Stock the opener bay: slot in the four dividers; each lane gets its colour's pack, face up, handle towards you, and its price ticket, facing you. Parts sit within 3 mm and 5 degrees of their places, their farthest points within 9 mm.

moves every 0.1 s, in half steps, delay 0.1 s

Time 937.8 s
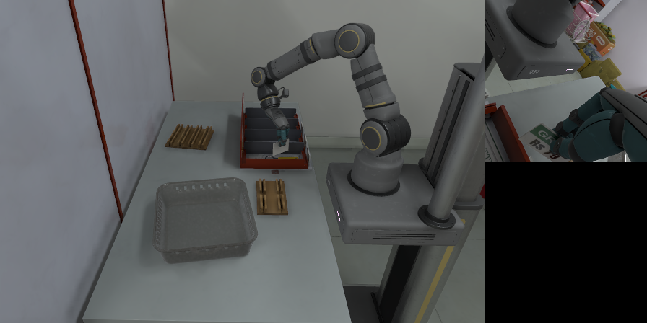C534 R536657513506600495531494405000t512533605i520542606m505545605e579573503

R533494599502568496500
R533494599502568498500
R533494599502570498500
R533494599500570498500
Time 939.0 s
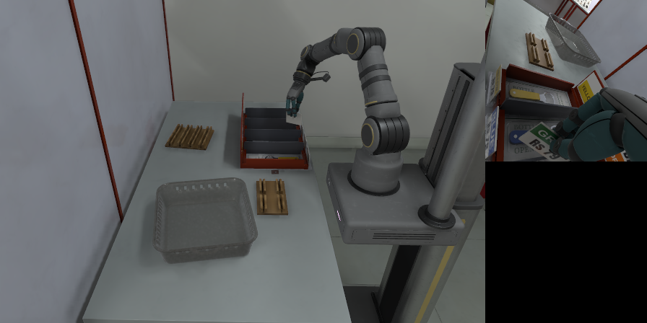C534 R552655560502599490427494431000t512533604i520542606m505545605e591580516

R533494597498568498500
R533498597498568498500
R533504597500570498500
R533522595500568498500
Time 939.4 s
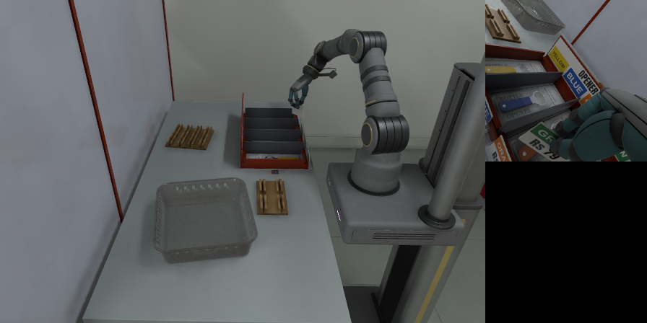C534 R557654575499599488407494463000t512533604i520543606m505545605e594583521

R530542592500566500500
R525560574500554500500
R517568551500538500500
R509558527500520500500
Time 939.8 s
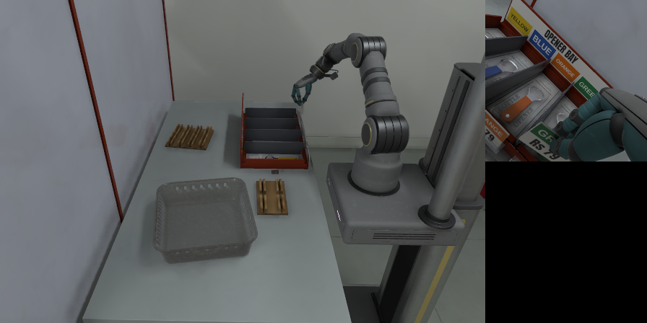C534 R562659590495599488400495497000t512533604i520543606m505545605e596589525

R501538510
hold
hold
hold
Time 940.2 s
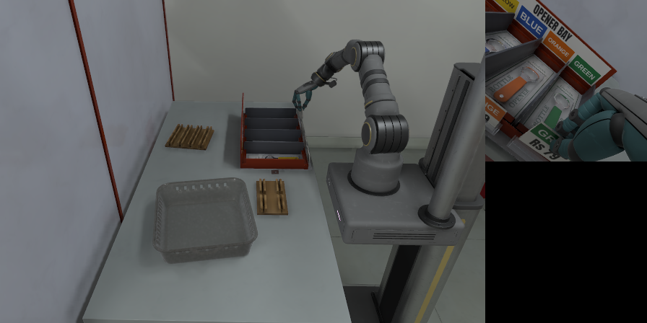C534 R563666593494599489400494506000t512533604i520543606m505545605e597592528

hold
hold
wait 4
R498504498498508502500
R498508498496514502500
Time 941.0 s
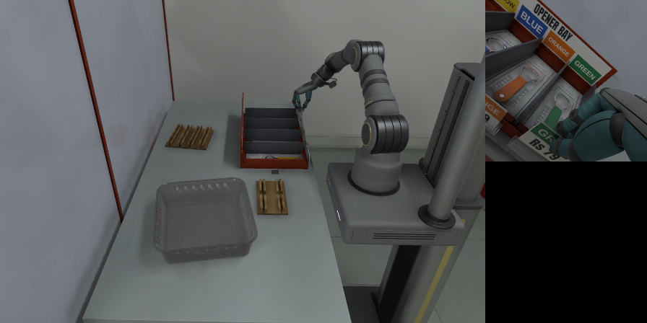C534 R563666593494599489400494506000t512533604i520543606m505545605e597592527

R500512498496518504500
R500512500496518504500
R500514500496514504500
R498514500
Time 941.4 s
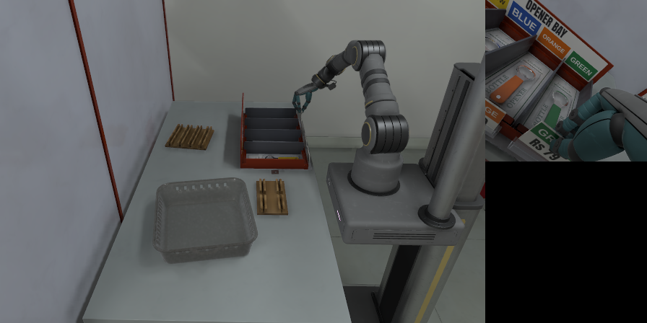C534 R563668593491599488401493514000t512533604i520543606m505545605e597591527

R498516502
R498514504
R498514502504500500500
R498514498510500499500
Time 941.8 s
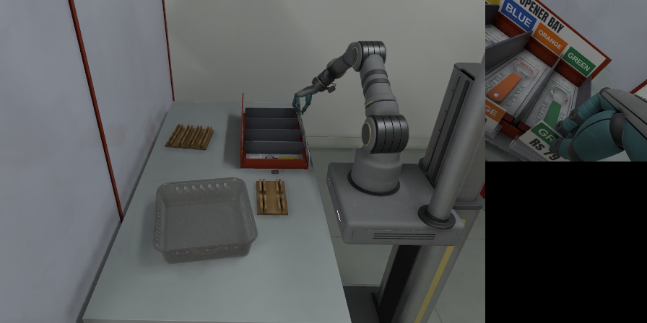C534 R563670593489599487402492518000t513533604i520543606m505545605e598592528

R497516492518500498500
R499514486524500498500
R499510486522500498500
hold
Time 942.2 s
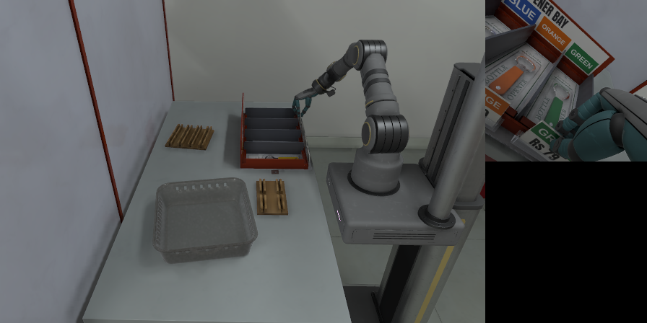C534 R563673593490599494402491517000t513533604i520543606m505545605e598590526

hold
hold
hold
R500500500
R500502500t501506498i500501500
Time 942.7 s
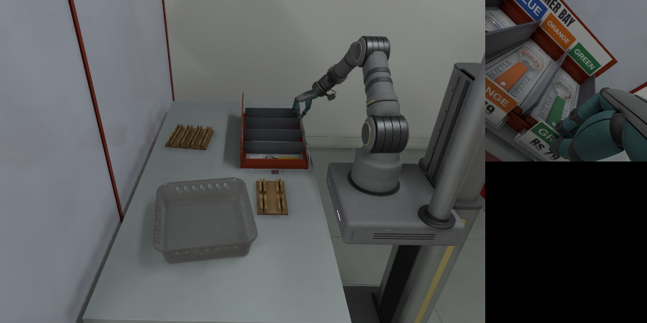C534 R563673592490600500402490516000t513533604i520543606m505546605e599588525

Rt500502500i500499500m500499500
Rt500499500i500501500m500501500
Rt500499500m500502500
Rt500498500i500502501m500502500
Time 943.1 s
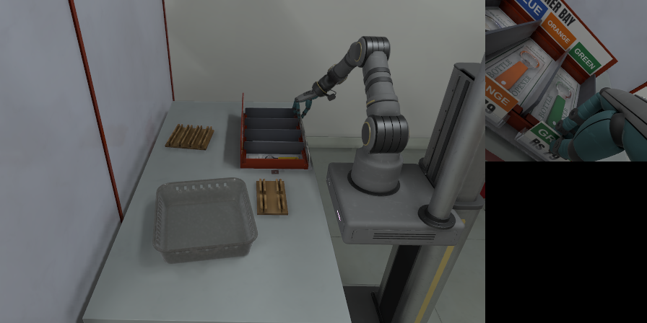C534 R563674592490600500402490516000t512532605i520544606m505546605e599588525

R498500498t500498500i500503501m500503500
Rt501494500i499507500m500506500
Rt501495500i499510500m500505500
Rt500497500i500509500
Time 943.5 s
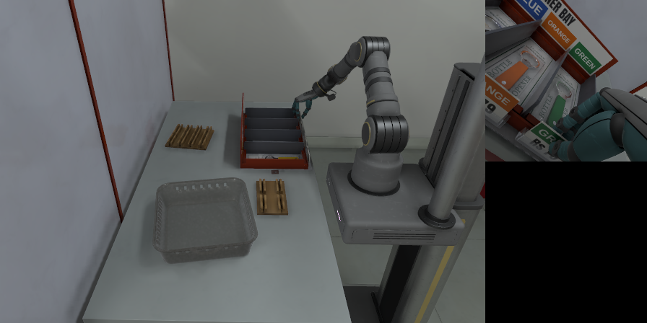C534 R563674592490600500402490516006t512529605i520547607m505549605e599588525

Rt500499500i501503499
hold
hold
hold
R498484500
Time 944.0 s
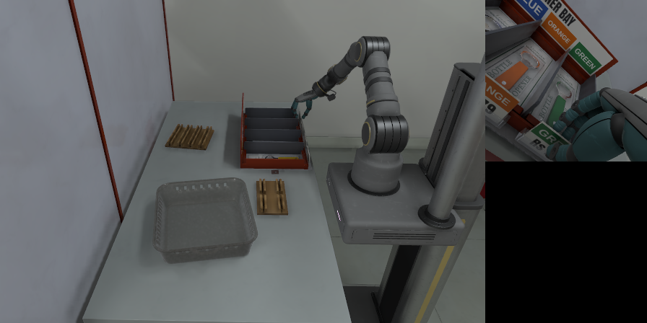C534 R563674592490600500402490516014t513526605i520553605m505553605e599588525

R500464500
R504432500
R512410499t500497500i500502500m500502500
R536400499t500492500i500508500m500508500
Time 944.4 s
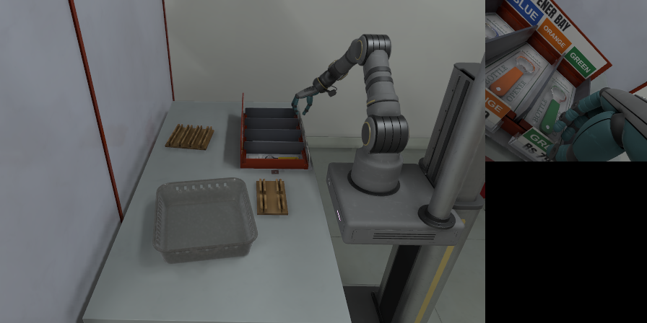C534 R563668592490600500402490516014t513526605i520553605m505553605e599586523

R560404499t500490500i500510500m500510500
R568424498t500492500
R560448497
R538470499
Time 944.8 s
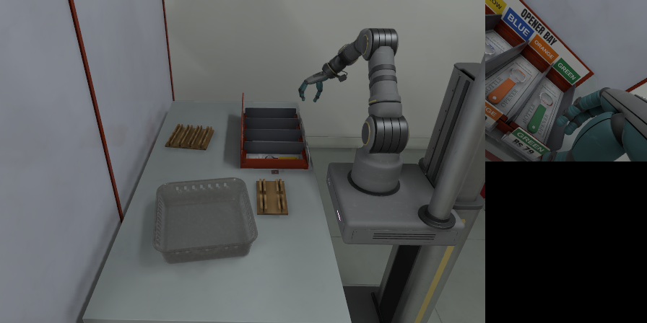C534 R572654592490600500402490517033t513517605i520563605m505562605e601580518

R518486498
hold
hold
hold
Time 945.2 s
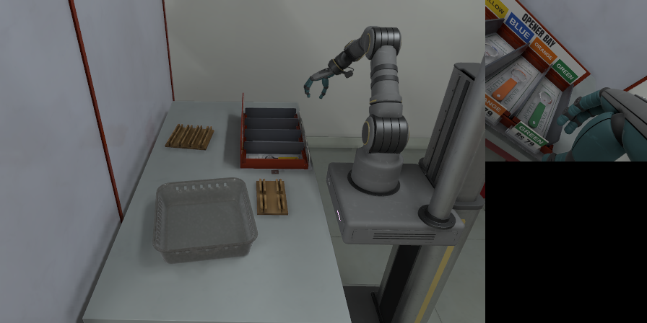C534 R575651592490600500402490516035t513516605i520563605m505563605e602579517

hold
hold
hold
hold
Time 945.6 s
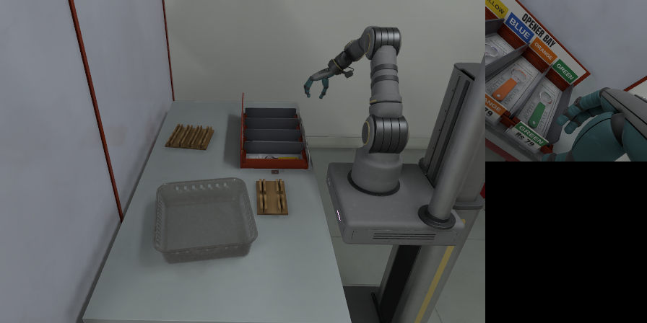C534 R575651592490600500402490516035t513516605i520563605m505563605e602579517

hold
hold
hold
hold
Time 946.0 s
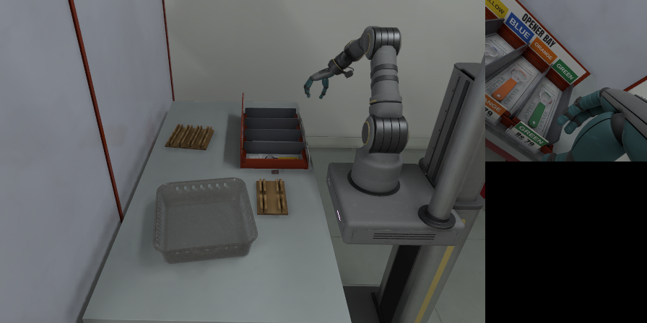C534 R575651592490600500402490516035t513516605i520563605m505563605e602579517

done
